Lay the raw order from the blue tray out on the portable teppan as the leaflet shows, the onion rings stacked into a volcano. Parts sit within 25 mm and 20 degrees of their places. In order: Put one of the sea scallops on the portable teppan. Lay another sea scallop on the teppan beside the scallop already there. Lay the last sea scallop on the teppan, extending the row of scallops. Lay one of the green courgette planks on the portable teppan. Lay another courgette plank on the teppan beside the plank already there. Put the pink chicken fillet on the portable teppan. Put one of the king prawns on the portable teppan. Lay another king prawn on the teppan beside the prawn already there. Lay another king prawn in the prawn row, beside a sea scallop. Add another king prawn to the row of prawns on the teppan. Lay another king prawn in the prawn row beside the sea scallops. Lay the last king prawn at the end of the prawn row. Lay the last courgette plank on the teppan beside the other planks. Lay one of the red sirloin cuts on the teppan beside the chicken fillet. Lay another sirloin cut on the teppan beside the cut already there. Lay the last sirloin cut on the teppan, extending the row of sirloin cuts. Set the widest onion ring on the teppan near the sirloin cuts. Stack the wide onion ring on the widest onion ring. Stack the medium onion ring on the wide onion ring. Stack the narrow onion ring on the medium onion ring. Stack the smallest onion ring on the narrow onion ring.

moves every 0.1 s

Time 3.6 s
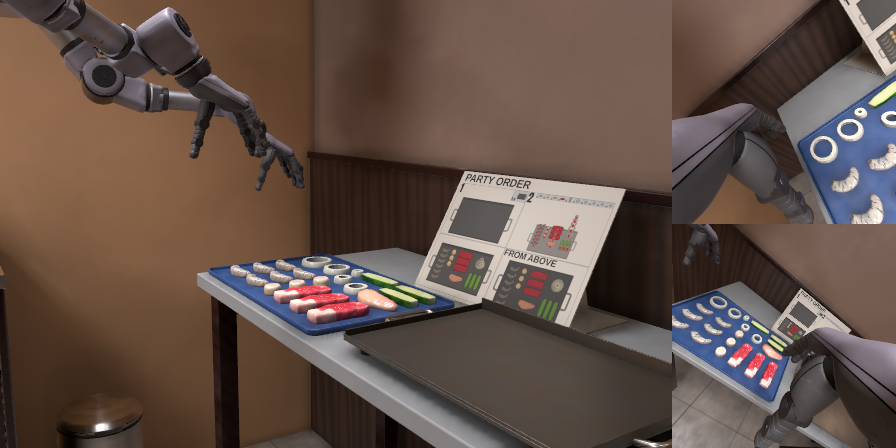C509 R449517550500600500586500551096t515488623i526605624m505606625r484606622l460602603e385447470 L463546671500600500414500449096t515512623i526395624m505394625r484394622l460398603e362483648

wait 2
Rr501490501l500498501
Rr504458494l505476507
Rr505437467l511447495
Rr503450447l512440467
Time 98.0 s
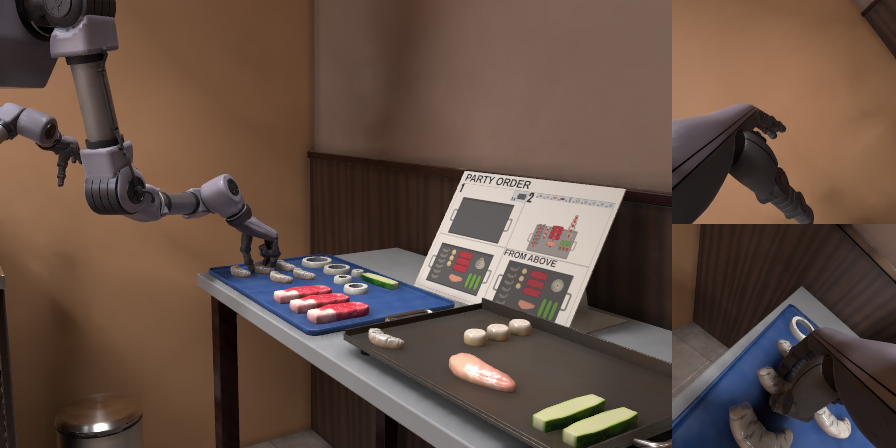C509 R451596653500600500583500556021t515528624i522562625m505564625r489540565l473538559e392538568 L315541708487588546493545411096t515512623i526395624m505394625r484394622l460398603e277538599

R500492500t501505499r500500497l500500497
R500482500m500498499r500500497
R500471500l500500498
R500463500r500501498l500501498
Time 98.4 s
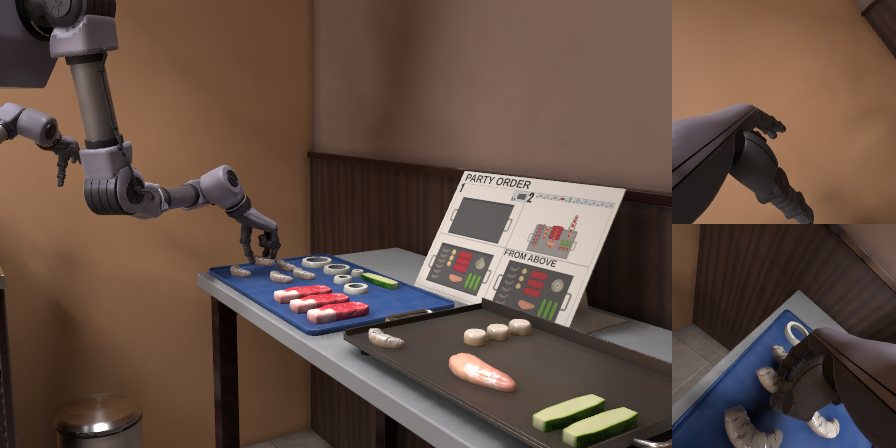C509 R451588653500600500583500556020t515529624i522562626m505564625r489541561l473538556e392538567 L315541708487588546493545411096t515512623i526395624m505394625r484394622l460398603e277538599

R500462500
R500476500t500505499i500496499r500501499l500501498
R500490501i500495499r500500499
Rt500506499r500500498
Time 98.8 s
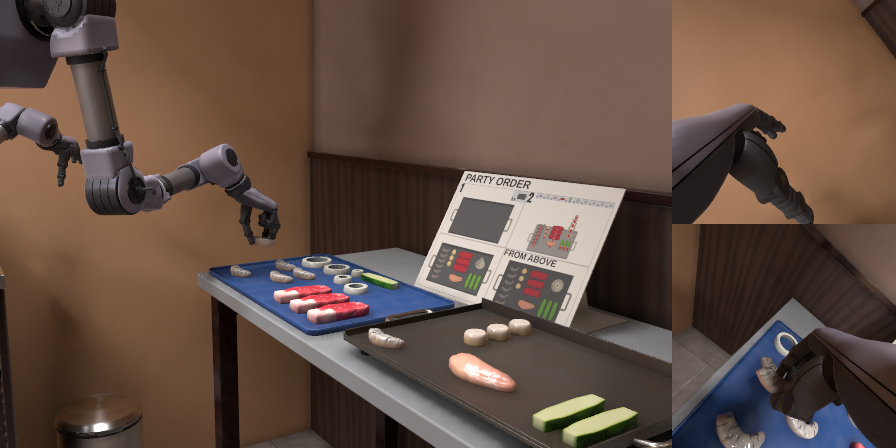C509 R451578653500600500583500556020t515529624i522562626m505564625r488542560l473539554e393538567 L315541708487588546493545411096t515512623i526395624m505394625r484394622l460398603e277539599

Rm500497500l500501499
Rt501507499r500501499
Rr500501499
Rl500500499 B496498495
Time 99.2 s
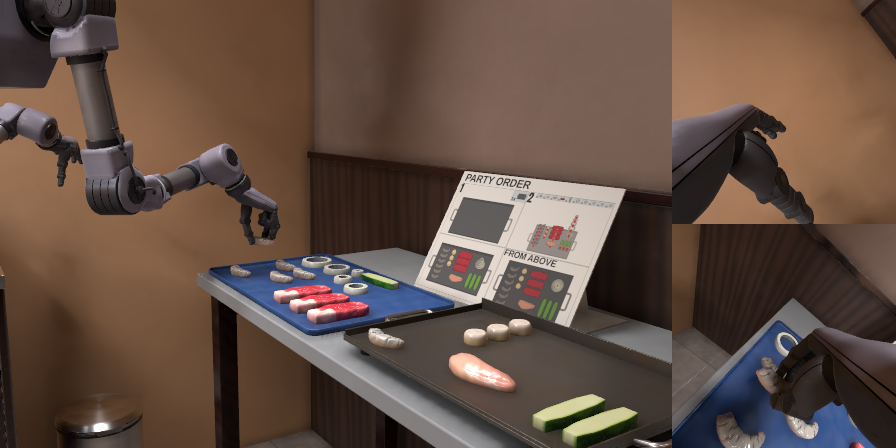C509 R451578653500600500583500556019t514529624i522562626m505564625r488542558l472540553e393538568 L315541708487588546493545411096t515512623i526395624m505394625r484394622l460398603e277538599

B486492482
B473484465
B461478450
B453474440
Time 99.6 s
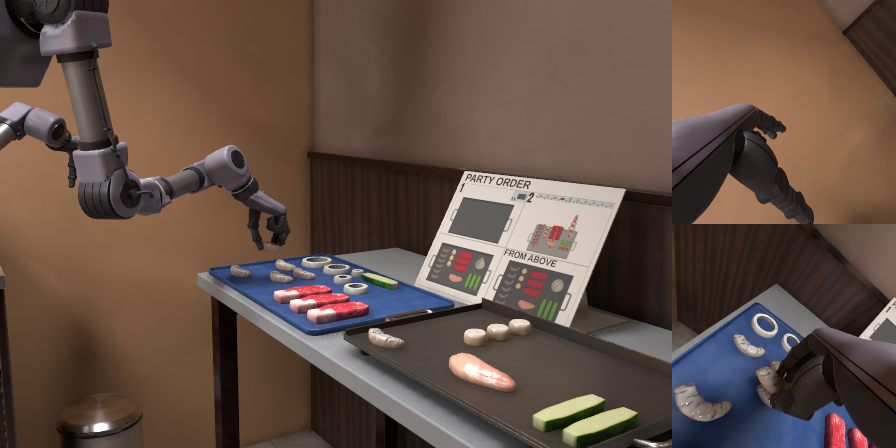C509 R461578631500600500588500548019t515529624i522562626m505564626r488542557l472540552e394538550 L329541698491588547485545412096t515512623i526395624m505394625r484394622l460398603e282538592

B452474438
B458477446
B469482460
B483490478
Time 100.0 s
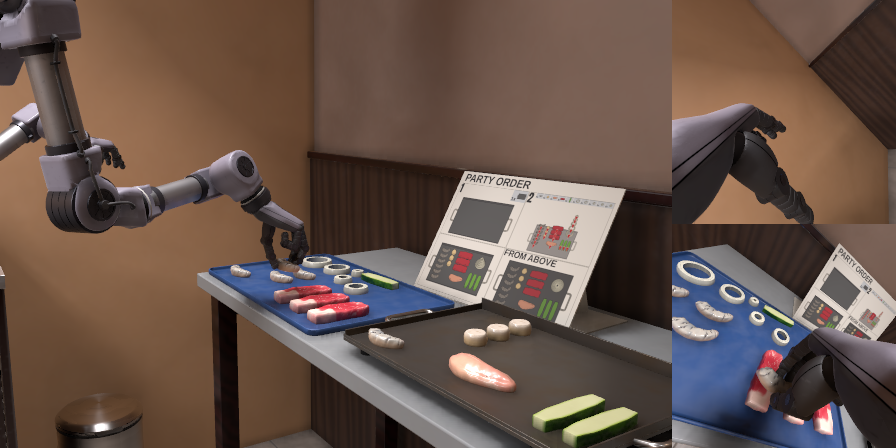C509 R472578587500600500594500534019t515529624i522562626m505564626r488542557l472540552e394538519 L353542674498588548471545416096t515512623i526395624m505394625r484394622l460398603e289539578

hold
hold
hold
R500500499
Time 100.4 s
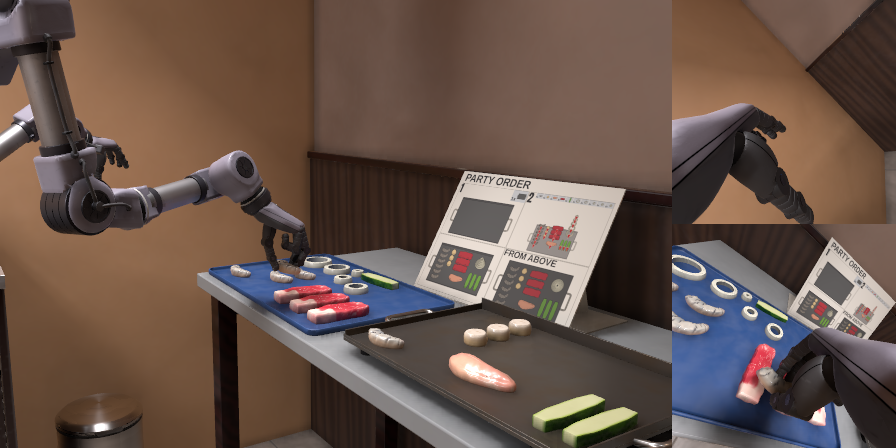C509 R472578585500600500595500533019t515529624i522562626m505564626r488542557l472540552e393538517 L354541673499588548470546416096t515512623i526395624m505394625r484394622l460398603e289538578

hold
hold
hold
hold
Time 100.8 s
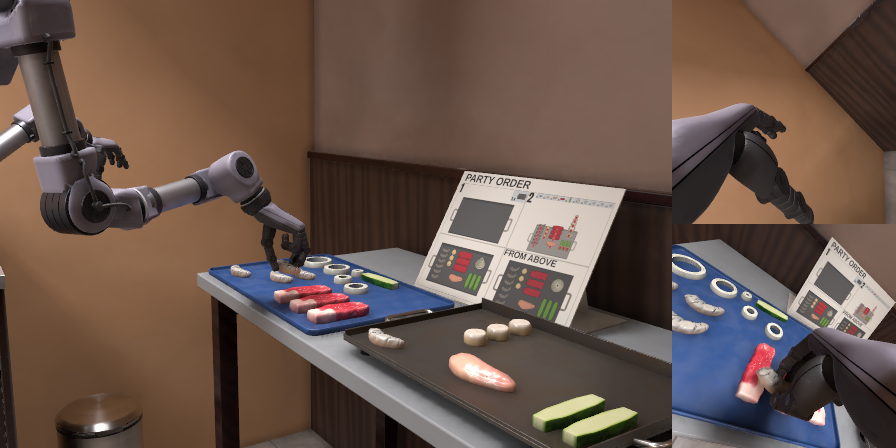C509 R472578585500600500595500533019t515529624i522562626m505564626r488542557l472540552e393538517 L354541673499588548470545416096t515512623i526395624m505394625r484394622l460398603e289538578

R508499490500499500500
R516499480500498500500
R525499470500498500500
R529499465500497500500
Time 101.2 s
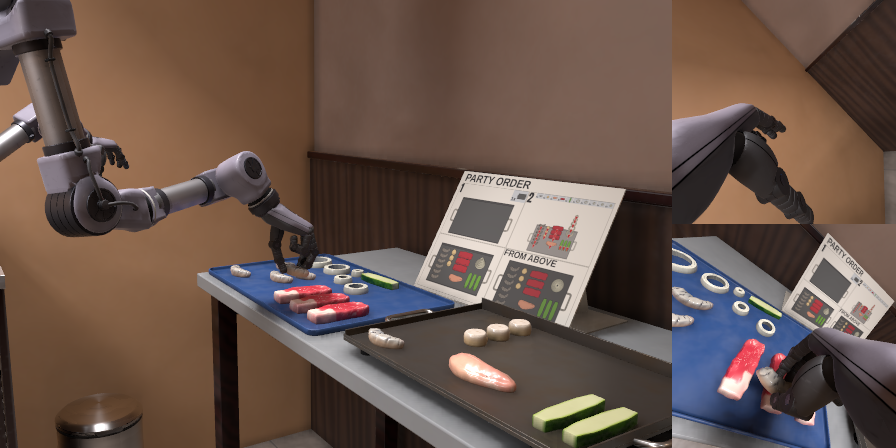C509 R478578577500600500594500535019t515529624i522562626m505564626r488542557l472540552e399537509 L354541673499588548470545416096t515512623i526395624m505394625r484394622l460398603e289538578

R532499461500497500500
R533499459500497500500
R535499457500497500500t502506498i500495498
R535497457500496500500
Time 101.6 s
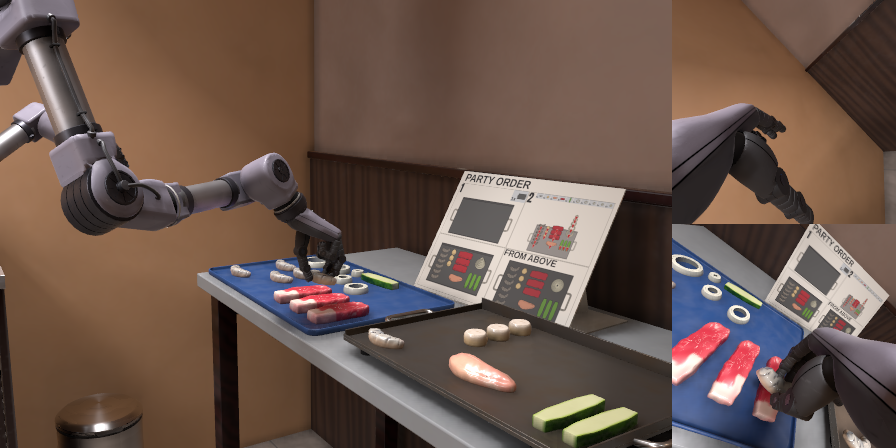C509 R492577560500600500592500539019t515529624i522562626m505564625r488542557l472540552e414530490 L354541673499588548470545416096t515512623i526395624m505394625r484394622l460398603e289538578

R534497459500496500500
R534497459500497500500
R535498458500497500500
R535498457500497500500
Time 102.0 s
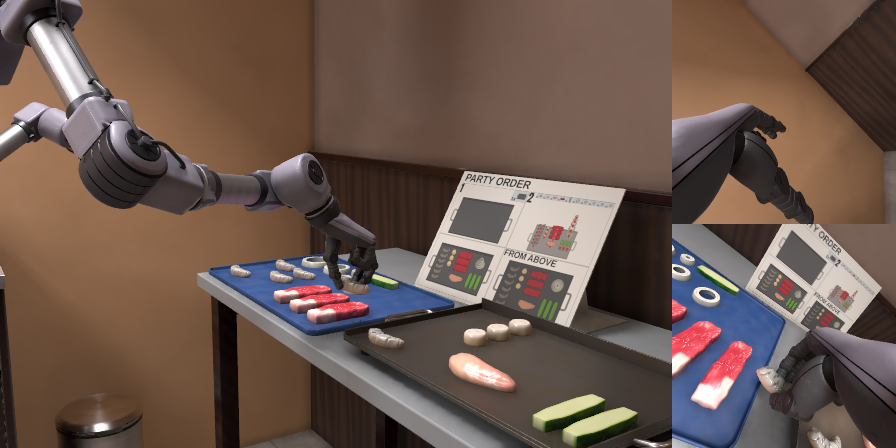C509 R507576542500600500590500544019t515528624i522562625m505563625r488542557l472540552e427516474 L354541673499588548470545416096t515512623i526395624m505394625r484394622l460398603e289538578

R534500458500496499500
R534504459500496499500
R531508462500497500500
R527512467500497500500
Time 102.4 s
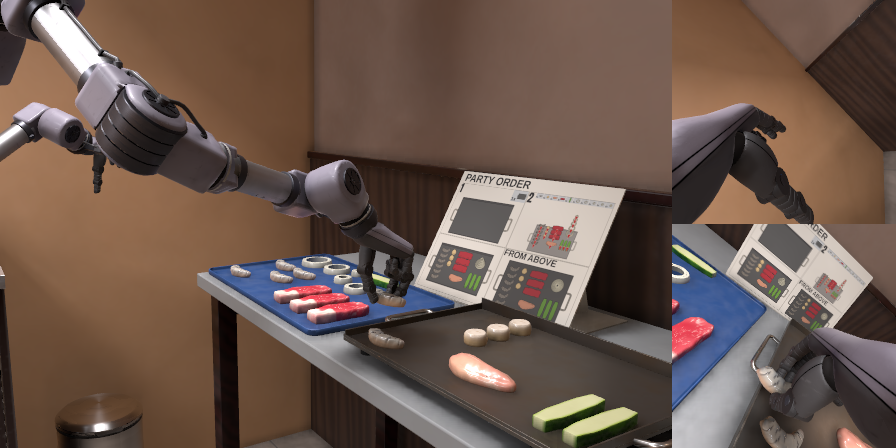C509 R521578524500600500587500549019t515528624i522562625m505563625r488542557l472540552e435505468 L354541673499588548470545416096t515512623i526395624m505394625r484394622l460398603e289538578

R521518475
R513522485500498500500
R505522494500499500500
R501517498
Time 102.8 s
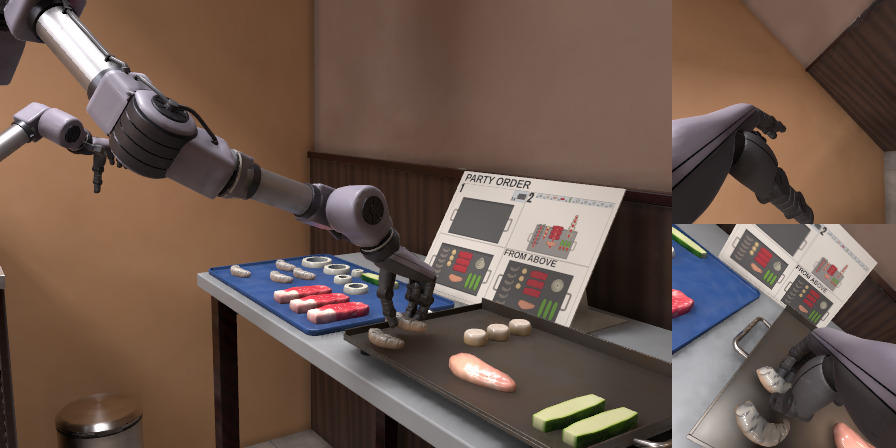C509 R527586517500600501586500551019t515528624i522562625m505563625r488542557l472540552e437508474 L354541673499588548470545416096t515512623i526395624m505394625r484394622l460398603e289539578

R500512500
R500508500t500505499i500496499m500499499
R500505500t500502500i500499500m500499500
R500502500t500499500i500501500m500501500
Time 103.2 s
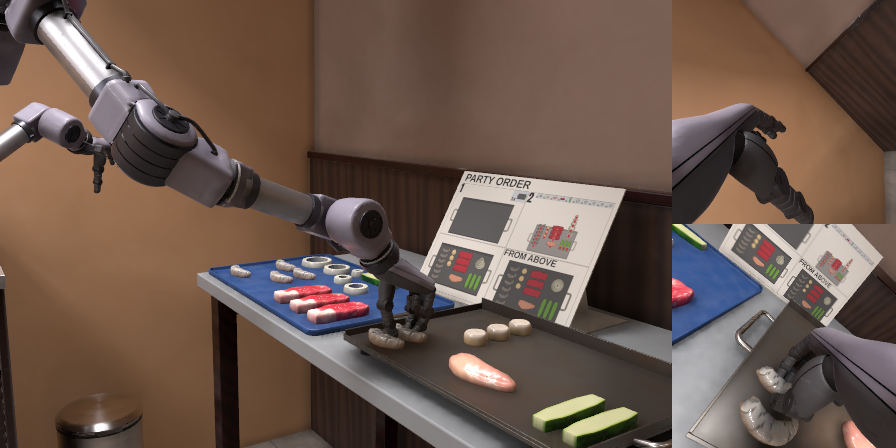C509 R527590517500600500586500551020t515528624i522562625m505564625r488542557l472540552e436510477 L354541673499588548470545416096t515512623i526395624m505394625r484394622l460398603e289538578

R500501500
Rt500499500i500501500m500501500
R500500500i500501500m500502500
Rt500497500i500503500m500503500
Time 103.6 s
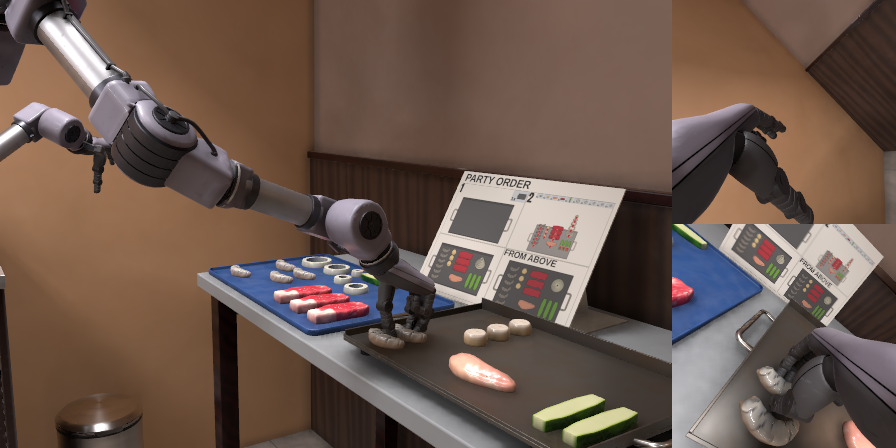C509 R527590517500600500586500551023t515526624i522563625m505565625r488542557l472540552e436511477 L354541673499588548470545416096t515512623i526395624m505394625r484394622l460398603e289538578

Ri500503500m500503500
Ri500504500m500504500r500499502l500499502
R500500501i500504500m500502500r500499505l500499504
Rt500501500r500498506l500498505
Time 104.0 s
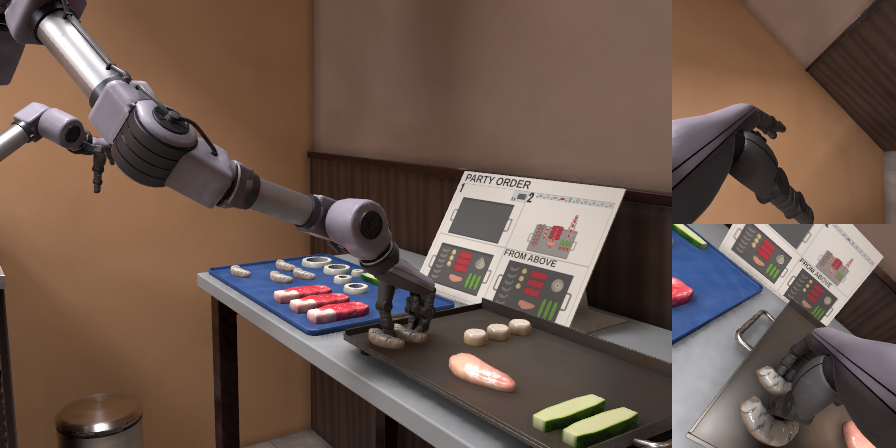C509 R527590517500600500586500551030t515524624i522568625m505569625r488541560l473539554e436511477 L354541673499588548470545416096t515512623i526395624m505394625r484394622l460398603e289538578

R499500501r500499505l500499504
Rr500499504l500499503
Rl500500502
hold
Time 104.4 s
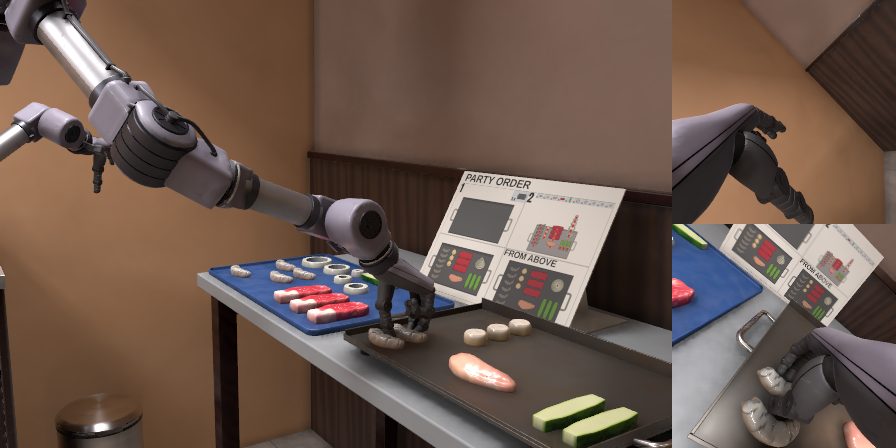C509 R527590517500600500586500551030t515525624i522569625m505569625r489540565l473537558e436511477 L354541673499588548470545416096t515512623i526395624m505394625r484394622l460398603e289538578

R501493500l500500501
R501481500
R496473507
R488473520
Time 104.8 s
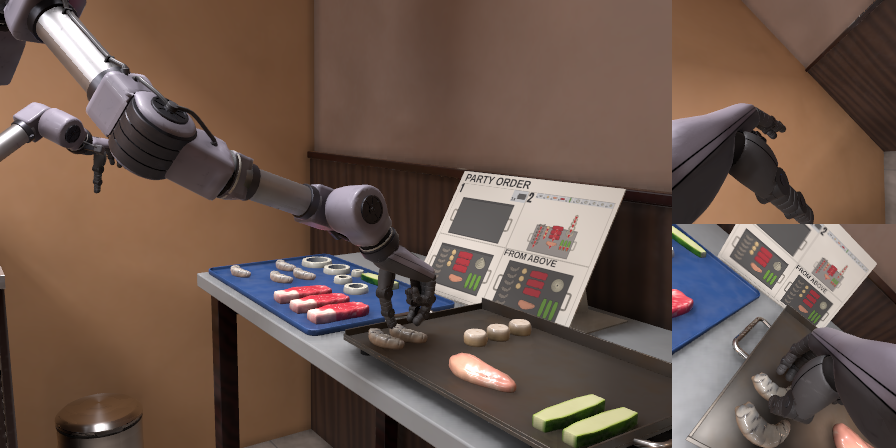C509 R526584518500600500586500551030t515525624i522569625m505569625r489540566l473538559e437507472 L355541673499588548470545416096t515512623i526395624m505394625r484394622l460398603e289538578

R480480534t500497500i500503500m500503500
R476489544
R473495548t500497500
R472498550
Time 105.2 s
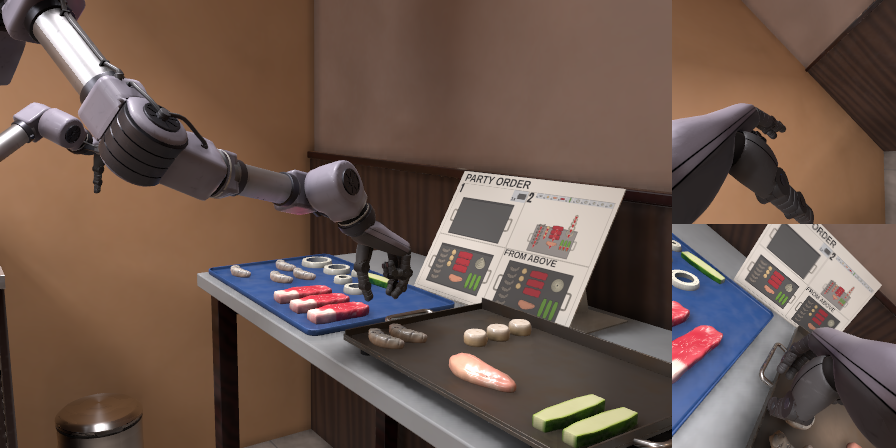C509 R517578535500600500586500551035t515522624i523572625m505572625r489540566l473537559e433511473 L354541673499588548470545416096t515512623i526395624m505394625r484394622l460398603e290539578

R472499549
R473499549
R473499549
R473499550
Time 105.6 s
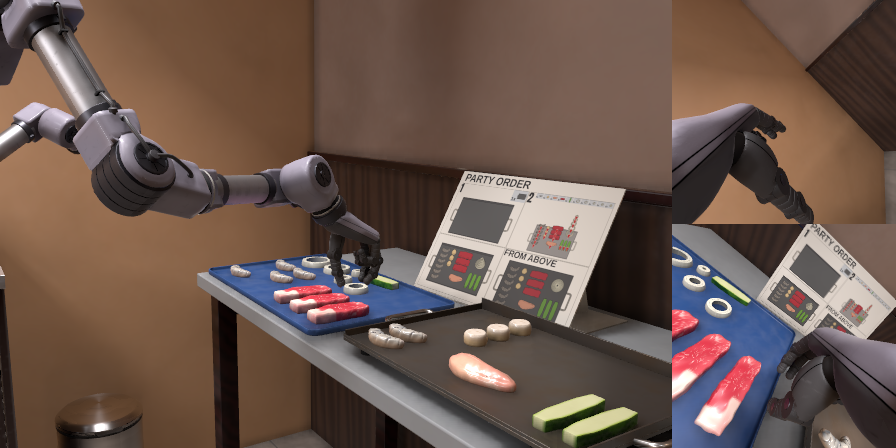C509 R505577556500600500586500551036t515521624i523572625m505572625r489540566l473537559e425524487 L354541673499588548470545416096t515512623i526395624m505394625r484394622l460398603e290539578

R472499550500500500500
R473499548
R473499548
R473499550
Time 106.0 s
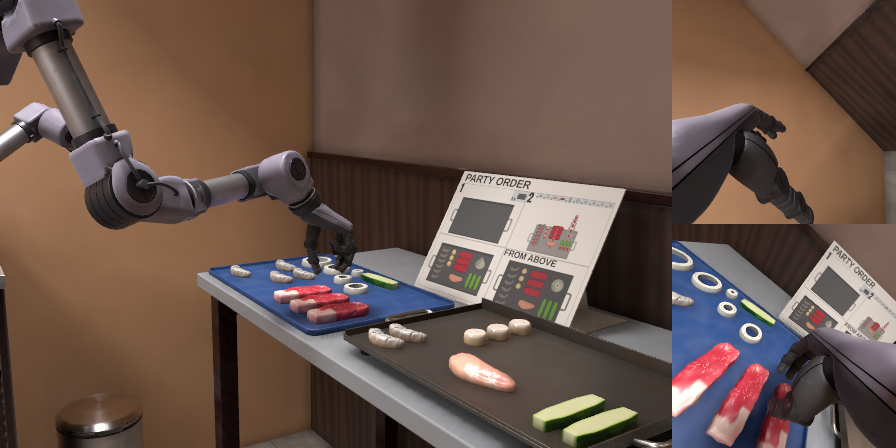C509 R494577577500600500586500551036t515521624i523572625m505572625r489540566l473537559e415532508 L354541673499588548470545416096t515512623i526395624m505394625r484394622l460398603e290539578

R473499549
R472499549
R473500548
R473500548
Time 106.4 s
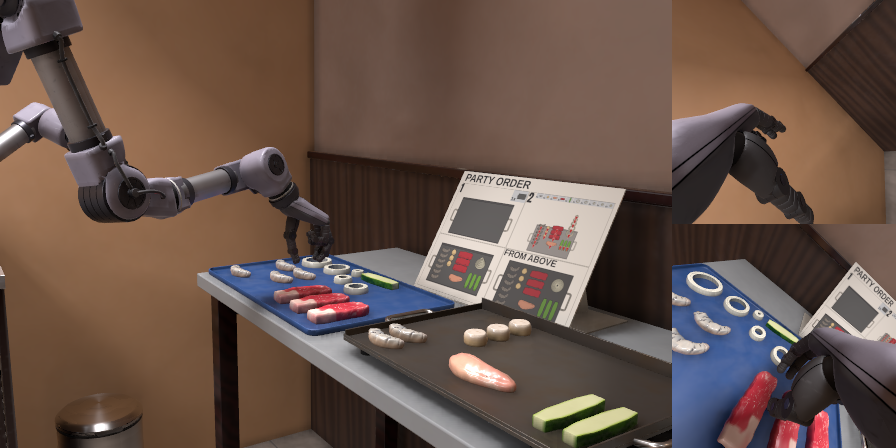C509 R482576598500600500586500551036t515521624i523572625m505572625r489540566l473537559e404534528 L354541673499588548470545416096t515512623i526395624m505394625r484394622l460398603e290539578

R473502550
R472506550
R474513545
R478520539
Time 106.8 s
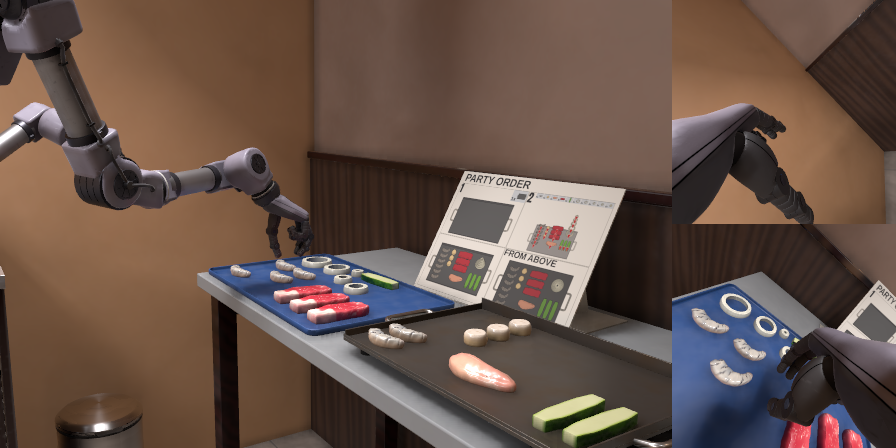C509 R471579619500600500586500551036t515521624i523572625m505572625r489540566l473537559e397530546 L354541673499588548470546416096t515512623i526395624m505394625r484394622l460398603e290539578

R485525527
R491526516
R496521507
hold
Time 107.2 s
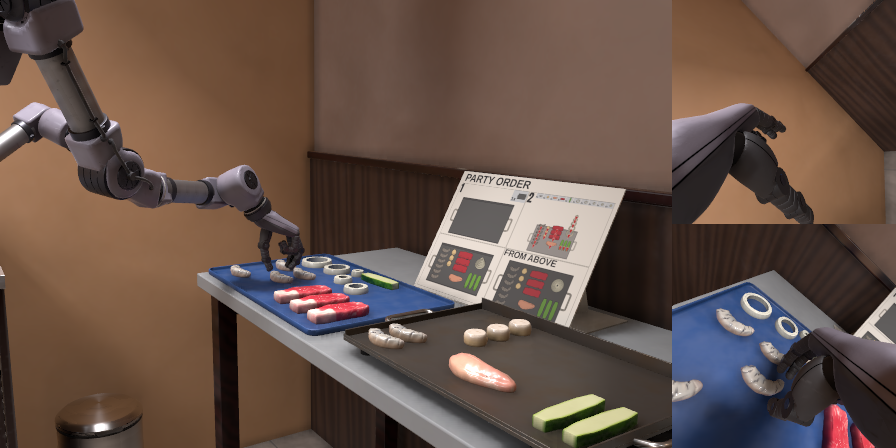C509 R466589628500600500586500551036t515521624i523572625m505572625r489540566l473537559e396526552 L354541673499588548470545416096t515512623i526395624m505394625r484394622l460398603e289539578

R500502500
R500500499
hold
R498501504
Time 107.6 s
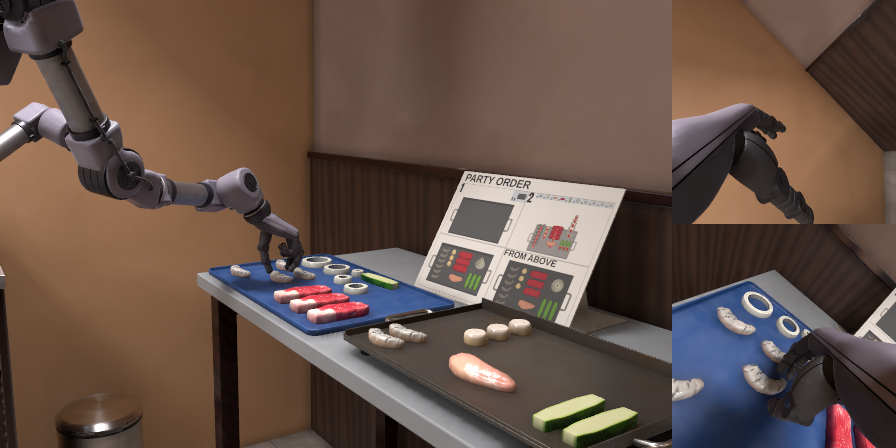C509 R466590628500600500586500551036t515521624i523572625m505572625r489540566l473537559e396527552 L354541673499588548470545416096t515512623i526395624m505394625r484394622l460398603e289538578

R493504511500499500500
R492509513500498500500t500503500i500496500m500496500
R495514507t500505500i500495500m500495500
R499514502i500495500m500495500
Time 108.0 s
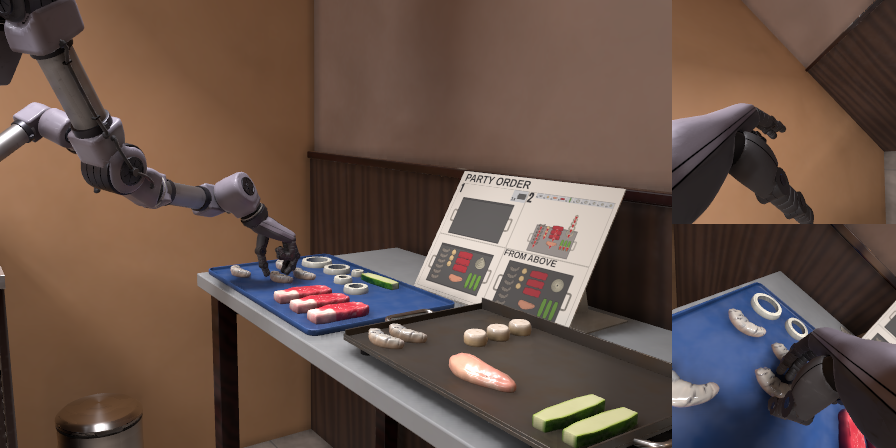C509 R464593632500600500585500553030t515524624i522569625m505569626r489540566l473537559e397525555 L354541673499588548470545416096t515512623i526395624m505394625r484394622l460398603e289538578

R500509500t500504500i500495500m500495500
R500505500t500503500i500495500m500495500
Rt500503500i500495500m500495500
Rt500501500i499495500m500494500
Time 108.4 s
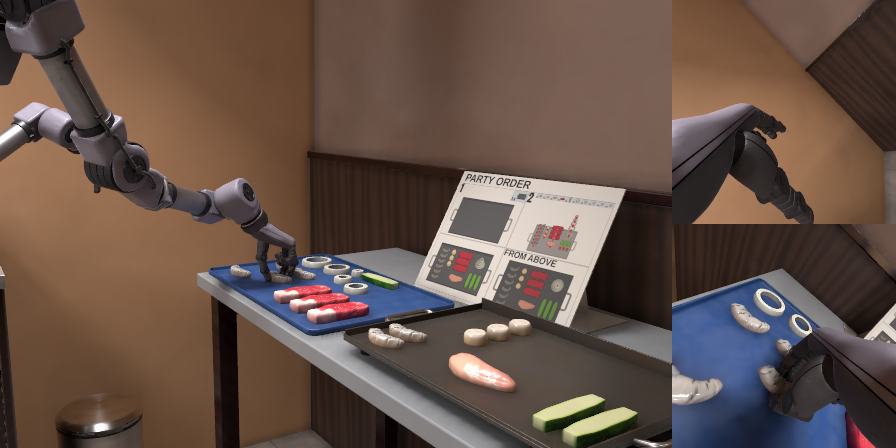C509 R464596632500600500585500553022t515527624i522564626m505563626r489540566l473537559e397524556 L354541673499588548470545416096t515512623i526395624m505394625r484394622l460398603e289538578

Ri500499499m500499499
Rt501507498i500498499m500498498r500500498l500500499
Rt501509498r500500497l500500497
R500498500i500497499m500497499
